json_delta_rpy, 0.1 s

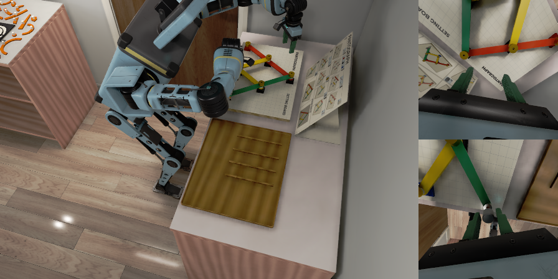R 381 21 117, 0 -1 -100, 42 -91 0, 34. L 591 278 172, 0 0 -100, -54 84 0, 65. Base. Camera 652 -1076 1239, -20 56 -80, 96 28 -4

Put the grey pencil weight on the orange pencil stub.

{"right": {"grip": 0.35}}
